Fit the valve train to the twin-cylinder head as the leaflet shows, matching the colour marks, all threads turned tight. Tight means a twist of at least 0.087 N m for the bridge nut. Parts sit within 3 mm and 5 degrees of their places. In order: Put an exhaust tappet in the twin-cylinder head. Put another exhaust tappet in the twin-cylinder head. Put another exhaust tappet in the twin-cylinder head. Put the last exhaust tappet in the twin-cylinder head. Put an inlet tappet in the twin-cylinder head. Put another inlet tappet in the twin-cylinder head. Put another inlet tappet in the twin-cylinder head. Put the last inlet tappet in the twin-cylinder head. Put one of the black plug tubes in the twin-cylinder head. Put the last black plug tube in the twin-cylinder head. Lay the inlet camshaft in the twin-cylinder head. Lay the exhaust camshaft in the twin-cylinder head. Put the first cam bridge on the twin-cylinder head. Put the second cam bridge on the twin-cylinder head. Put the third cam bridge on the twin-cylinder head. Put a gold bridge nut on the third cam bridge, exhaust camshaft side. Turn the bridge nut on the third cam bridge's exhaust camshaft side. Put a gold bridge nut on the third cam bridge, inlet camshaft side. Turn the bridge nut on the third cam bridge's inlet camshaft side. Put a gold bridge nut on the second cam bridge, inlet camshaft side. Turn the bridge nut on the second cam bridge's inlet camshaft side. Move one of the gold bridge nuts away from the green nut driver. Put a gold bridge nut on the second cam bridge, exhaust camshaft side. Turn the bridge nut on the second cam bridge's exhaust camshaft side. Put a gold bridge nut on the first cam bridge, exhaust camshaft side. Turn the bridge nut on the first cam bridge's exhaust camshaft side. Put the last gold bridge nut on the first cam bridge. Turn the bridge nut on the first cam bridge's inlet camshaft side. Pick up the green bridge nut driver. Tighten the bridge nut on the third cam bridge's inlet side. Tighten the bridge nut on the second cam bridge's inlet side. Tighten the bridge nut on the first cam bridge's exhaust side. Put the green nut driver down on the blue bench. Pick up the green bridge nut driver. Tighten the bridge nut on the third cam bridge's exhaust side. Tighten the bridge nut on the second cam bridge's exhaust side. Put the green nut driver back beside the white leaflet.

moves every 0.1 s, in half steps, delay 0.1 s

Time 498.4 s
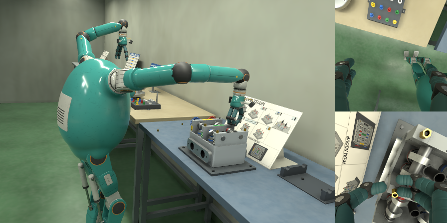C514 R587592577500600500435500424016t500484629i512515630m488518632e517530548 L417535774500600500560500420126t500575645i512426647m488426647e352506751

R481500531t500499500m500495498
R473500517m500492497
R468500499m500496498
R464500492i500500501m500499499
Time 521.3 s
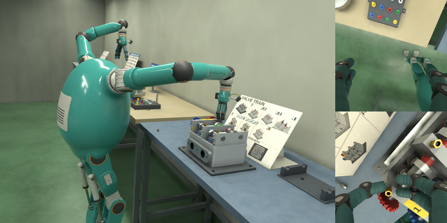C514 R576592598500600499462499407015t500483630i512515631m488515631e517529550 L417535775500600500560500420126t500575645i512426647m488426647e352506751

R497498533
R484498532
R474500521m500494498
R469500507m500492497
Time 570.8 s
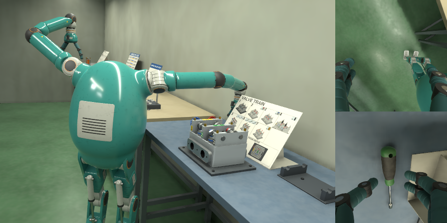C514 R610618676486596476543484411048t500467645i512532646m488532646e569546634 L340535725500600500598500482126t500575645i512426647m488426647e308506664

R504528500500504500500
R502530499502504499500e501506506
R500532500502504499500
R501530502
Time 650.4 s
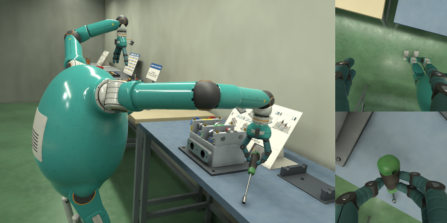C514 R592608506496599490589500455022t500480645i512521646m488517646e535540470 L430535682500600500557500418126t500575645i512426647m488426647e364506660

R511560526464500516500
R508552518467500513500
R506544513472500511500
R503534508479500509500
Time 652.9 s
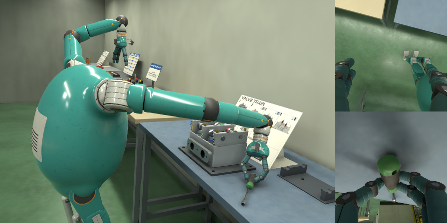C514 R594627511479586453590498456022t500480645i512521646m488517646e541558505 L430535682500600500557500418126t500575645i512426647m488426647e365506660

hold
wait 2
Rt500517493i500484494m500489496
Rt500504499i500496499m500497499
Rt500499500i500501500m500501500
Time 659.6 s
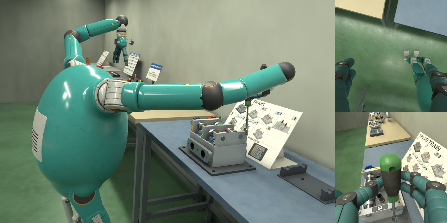C514 R591547552476548584597505525026t500479645i512522646m488522646e538540477 L430535682500600500557500418126t500575645i512426647m488426647e364506660

R497460535
R499492525
R501514513
R501522503
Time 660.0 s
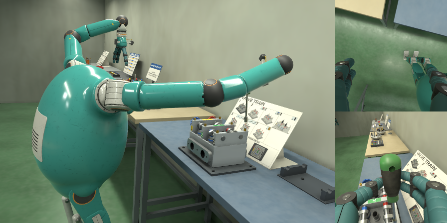C514 R590537560476540588597500526026t500479645i512522646m488522646e539539482 L430535682500600500557500418126t500575645i512426647m488426647e364506660

R499514497
hold
R500500500
hold
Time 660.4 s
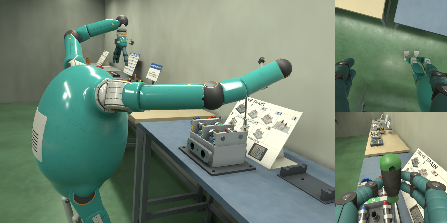C514 R590540560476540588597500526026t500479645i512522646m488522646e539540480 L430535682500600500557500418126t500575645i512426647m488426647e364506660

R500502500
R499508497
R500516496
R500516496
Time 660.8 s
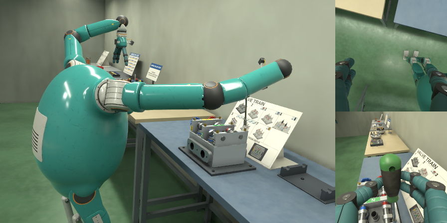C514 R590541560476540588597500526026t500479645i512522646m488522646e539541480 L430535682500600500557500418126t500575645i512426647m488426647e364506660

R501512498
R500506500
hold
hold
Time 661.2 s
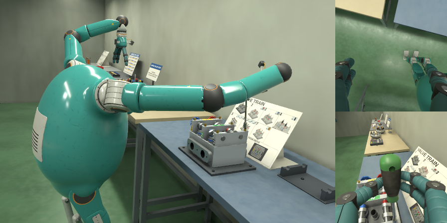C514 R590544560476540588597500526026t500479645i512522646m488522646e539542479 L430535682500600500557500418126t500575645i512426647m488426647e364506660

R500500500
hold
R500502500
R500504500
R500504500
R500504500
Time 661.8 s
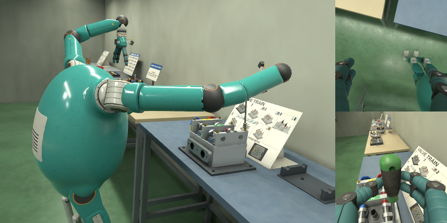C514 R590545560476540588597500526026t500479645i512522646m488522646e539543479 L430535682500600500557500418126t500575645i512426647m488426647e364506660

R501504498
R501504496
R502502494
R503502493500500500500
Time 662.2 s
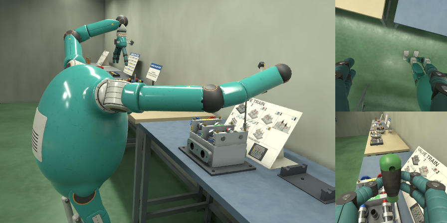C514 R590545560476540588597500526026t500479645i512522646m488522646e539543479 L430535682500600500557500418126t500575645i512426647m488426647e364506660

R504502491
R504502491
R503502493498508499500
R502502494498518499500
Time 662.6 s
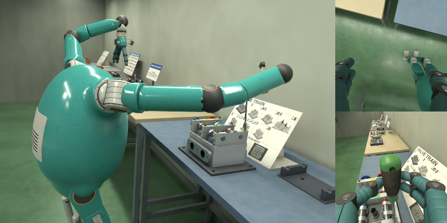C514 R591545558477540589597500525026t500479645i512522646m488522646e539543478 L430535682500600500557500418126t500575645i512426647m488426647e365506660

R501502496500528500500
R501502498500532500500
R500500500500534500500
R502500501500536500500
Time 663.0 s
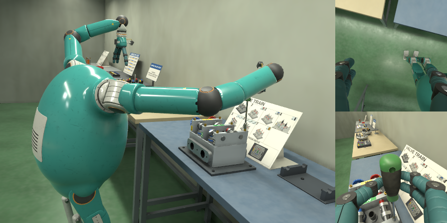C514 R592544558496540592600500505026t500479645i512521646m488522646e534543467 L430535682500600500557500418126t500575645i512426647m488426647e365506660

R500500500498536499500
R500500500498534499500
R500500500500534500500
R502500501500534500500
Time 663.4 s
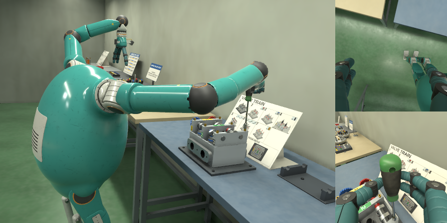C514 R592544558520540589598499478026t500479645i512521646m488522646e528539456 L430535682500600500557500418126t500575645i512426647m488426647e364506660

R502500501500536500500
R500498500500536500500
R500498500500534500500
R500500500500534500500t500528487m500476491
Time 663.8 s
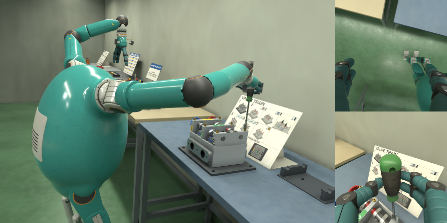C514 R593545558543540581588499453026t500479645i512521646m488522646e523533451 L430535682500600500557500418126t500575645i512426647m488426647e365506660

R503500499499536502500
R503502499501536503500 L500500500
R502502501502536501500
R502502501500536500500
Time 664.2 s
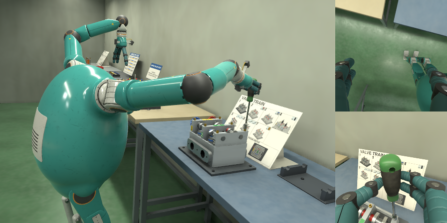C514 R594545558562540568574500432026t500479645i512521646m488522646e523530452 L430535682500600500557500418126t500575645i512426647m488426647e364506660

R503502499500536500500
R503502499500536500500
R502502501499536502500
R502502501499536502500
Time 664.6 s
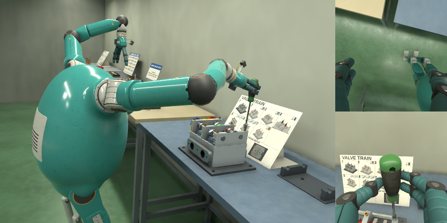C514 R594545557578540549553500415026t500479645i512521646m488522646e527532456 L430535682500600500557500418126t500575645i512426647m488426647e365506660

R502502501500536500500
R503502499500534500500
R503500499500526500500
R499500502500496500500
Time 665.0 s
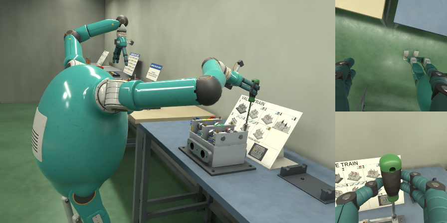C514 R595545557587540528531500405026t500479645i512521646m488522646e533534466 L430535682500600500557500418126t500575645i512426647m488426647e365506660

hold
hold
hold
hold
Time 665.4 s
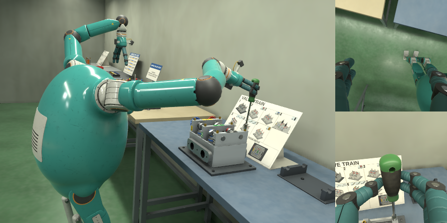C514 R595545557586539532535500406026t500479645i512521646m488522646e532534465 L430535681500600500557500418126t500575645i512426647m488426647e364506660

R500500500500516500500
R501500498500530500500
R503500499500524500500
hold
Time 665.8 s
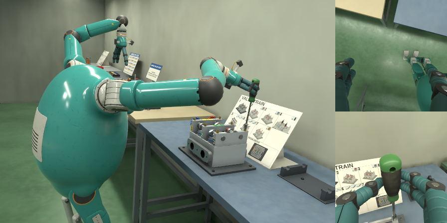C514 R595545557590539521523500403026t500479645i512522646m488522646e535535470 L430535682500600500557500418126t500575645i512426647m488426647e364506660

hold
hold
hold
R499500502
R496500500501496498500
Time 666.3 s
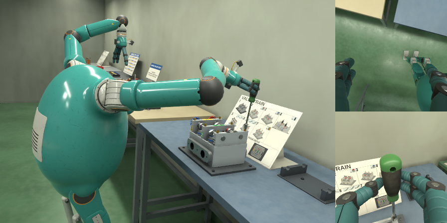C514 R595545557590539519521500402026t500479645i512522646m488522647e535535472 L430535681500600500557500418126t500575645i512426647m488426647e364506660

R490500498502490494500
R489500496500488494500
R490498498500490494500
R496496500501494496500
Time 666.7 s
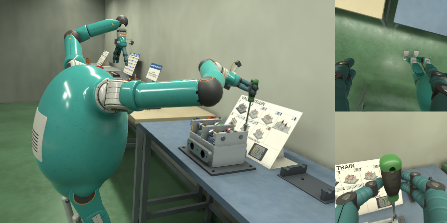C514 R593545557590536525527500404026t500479645i512522646m488522646e534535468 L430535682500600500557500418126t500575645i512426647m488426647e364506660

R497492501
R500492500
R500492500
R500492500
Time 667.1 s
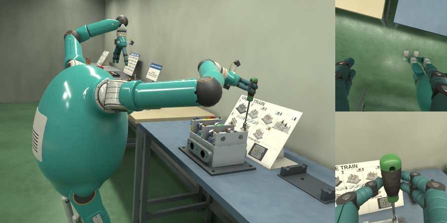C514 R593543557590535528530500405026t500479645i512522646m488522646e533535466 L430535682500600500557500418126t500575645i512426647m488426647e364506660

R500492500
hold
hold
R499498502500498500500
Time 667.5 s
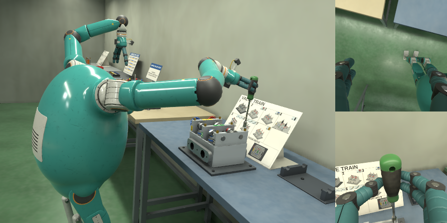C514 R593542557590535528530500405026t500479645i512522646m488522646e533535467 L430535682500600500557500418126t500575645i512426647m488426647e364506660

R500492506500488500500
R498486510499476502500
R495488518499460502500m500476490e475482460
R493492525499448502500
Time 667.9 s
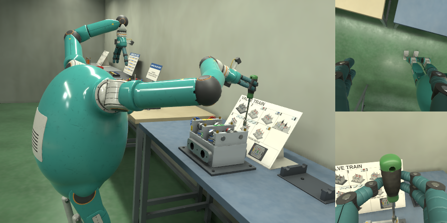C514 R593540558586535536538500408026t500479645i512522646m488522646e532534464 L430535682500600500557500418126t500575645i512426647m488426647e364506660

R488496530499440504500
R490498532499436504500
R490496531499440502500
R492496527500446500500
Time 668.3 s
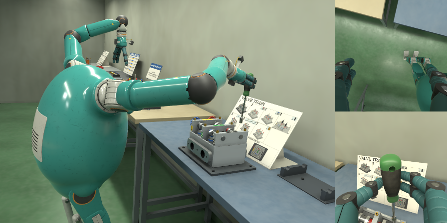C514 R590540565563538568573500432026t500479645i512522646m488522646e527531456 L430535682500600500557500418126t500575645i512426647m488426647e364506660

R492496527500450500500
R488498530498448499500e529544530
R485500533497444501500e541566550
R485504533497438501500
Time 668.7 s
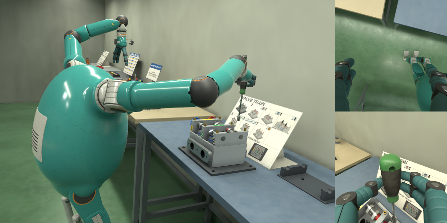C514 R587539572532538587594500465026t500479645i512522646m488522646e530536460 L430535682500600500557500418126t500575645i512426647m488426647e365506660

R483500534498432499500
R481502533498434499500
R481502531500440500500
R485504527498450499500
